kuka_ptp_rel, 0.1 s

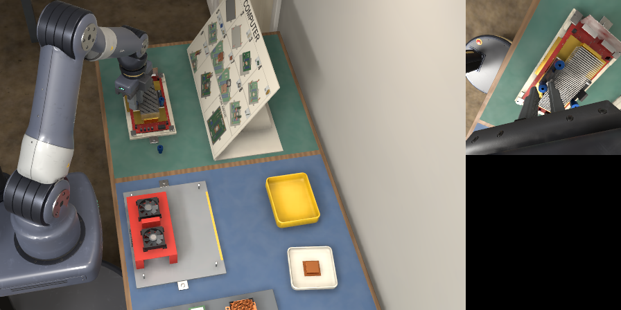R joints -56 39 91 0 50 -85, 309 369 878, 0 0 -100, 64 77 0, 20. Torso joints 484. Base. Camera 236 -845 2269, 17 57 -80, 98 -21 6

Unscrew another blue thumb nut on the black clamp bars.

PTP_REL {A1 -0.06, A2 -0.13, A3 0.25, A4 0.06, A5 -0.10, A6 12.10}
GRIP(28.3)
